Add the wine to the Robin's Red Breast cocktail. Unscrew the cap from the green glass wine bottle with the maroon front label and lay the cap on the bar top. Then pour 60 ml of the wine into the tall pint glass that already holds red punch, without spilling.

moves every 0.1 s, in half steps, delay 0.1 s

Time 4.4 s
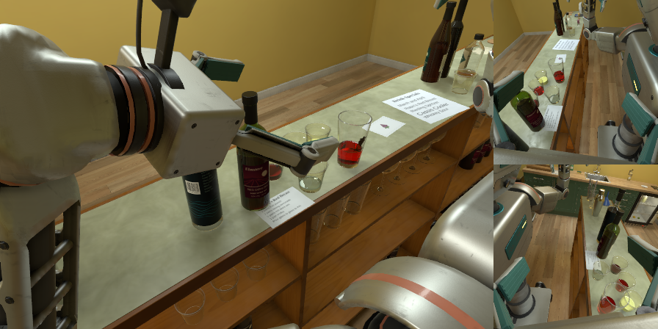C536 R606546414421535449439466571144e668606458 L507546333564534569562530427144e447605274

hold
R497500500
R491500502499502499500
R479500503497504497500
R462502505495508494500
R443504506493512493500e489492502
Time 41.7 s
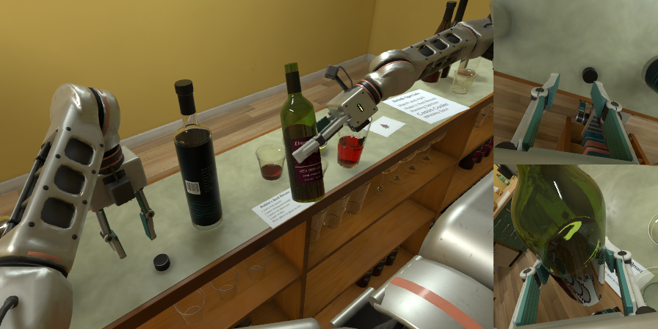C536 R525604395421549464489547588072e656569454 L438620351501600500574500568052e448582272

R601510497457496488500
R603512500454496488500
R603512500454496488500
R605514502454494488500
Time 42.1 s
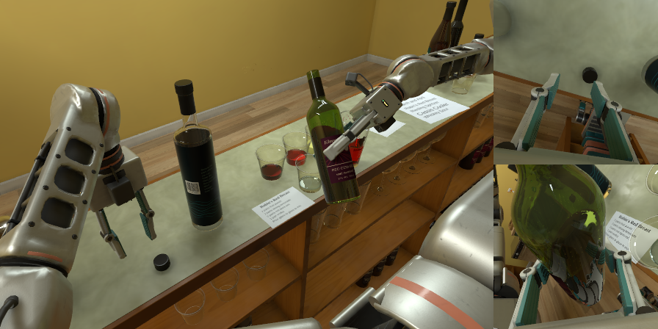C536 R542606395425543450491568573072e673584456 L438620351501600500574500568052e448582272

R605514502457494488500
R606516503457494488500
R607516502455496487500
R606516501457496488500
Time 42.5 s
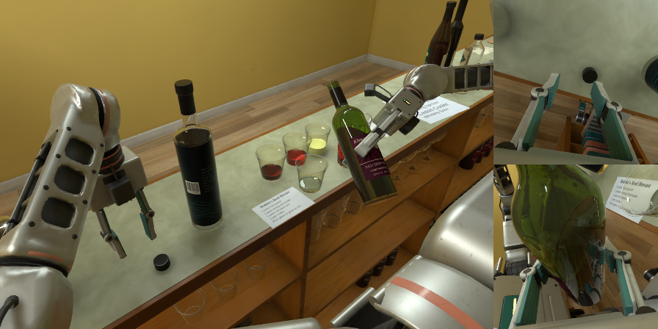C536 R557608396428536440494582557072e686594454 L438620351501600500574500568052e448582272

R599514499459496488500
R582512498466496490500
R561508498473496492500
R540504496482496495500
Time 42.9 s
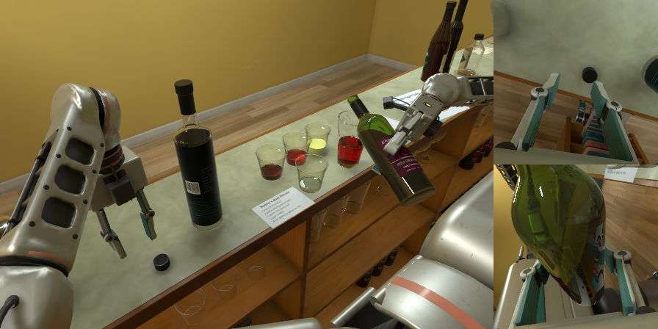C536 R574612397431524432498594535072e704602444 L438620351501600500574500568052e448582272

R524500497489498497500
R513498496
hold
hold
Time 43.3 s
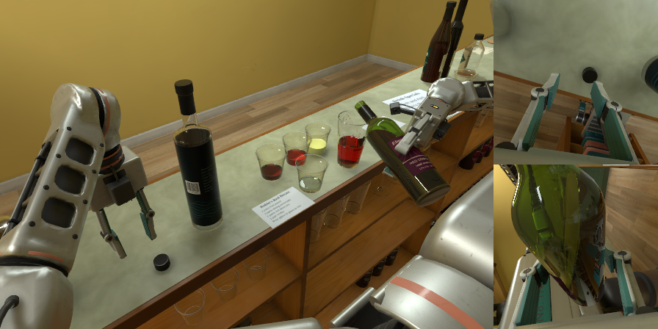C536 R578612396432521430500596530072e707602442 L438620351501600500574500568052e448582273

hold
hold
R500498500496498498500
R500496500494498497500
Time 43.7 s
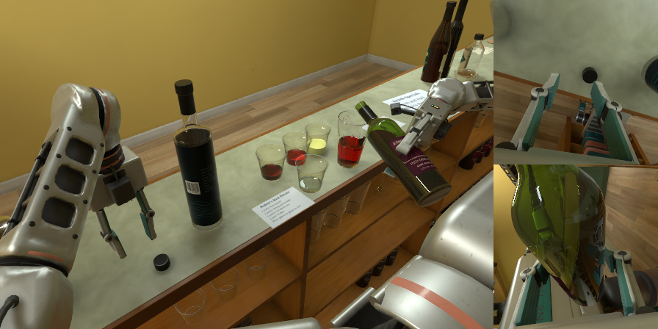C536 R579612396432521430500596529072e707602442 L438620351501600500574500568052e448581273

R500494500492498497500
R501490499492500497500
R503486497490500498500
R502484496489500497500
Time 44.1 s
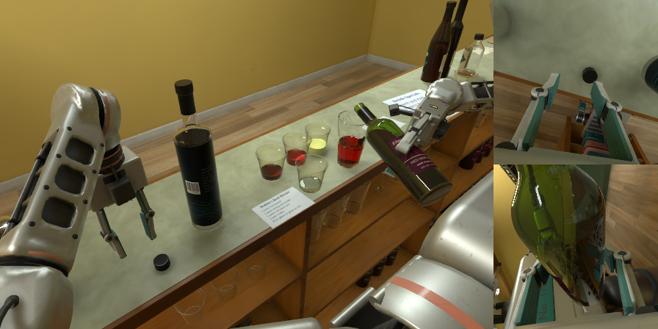C536 R578612396433520428501597526072e706602443 L438620352501600500574500568052e448581273

R502482496489500497500
R500484497487500495500
R501484499489500497500
R501486499490500495500
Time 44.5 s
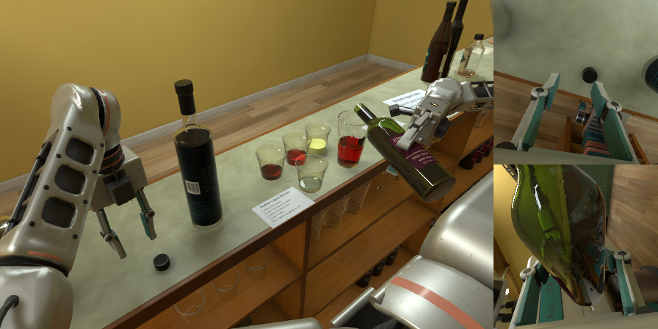C536 R579609396433516427503598519072e706602443 L438620351501600500574500568052e448581273

R501486499492500497500
R501488499
R500490500494500497500
R500490500496500498500
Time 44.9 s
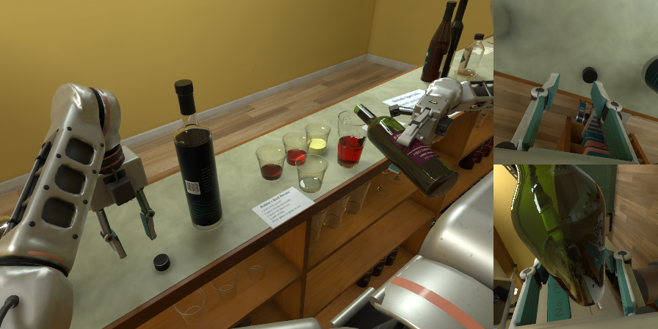C536 R579608396434514426504599515072e706602443 L438620351501600500574500568052e448581272

R500492500496500498500
R500492500496500498500
hold
R501494499
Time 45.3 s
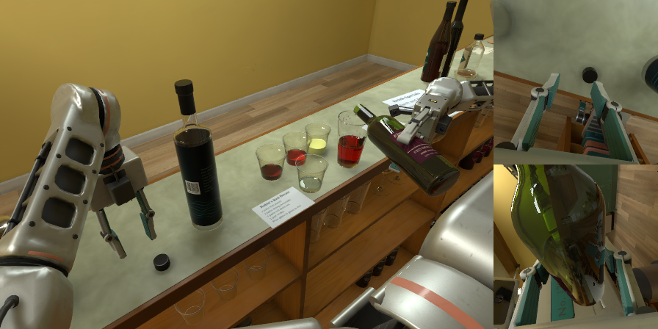C536 R579607396434513426505599513072e706602443 L438620351501600500574500568052e448581273

R501494499497500500500
hold
hold
hold
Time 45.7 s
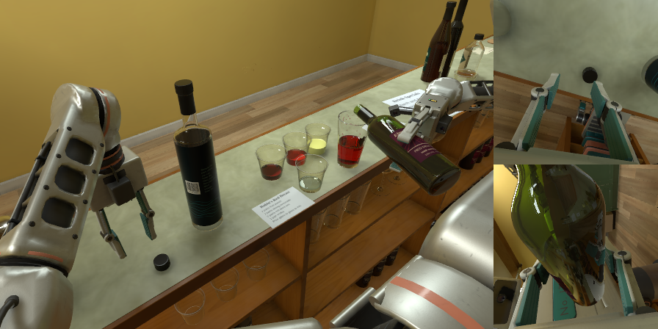C536 R579607396434512426505599512072e706603443 L438620351501600500574500568052e448581273

hold
hold
hold
hold
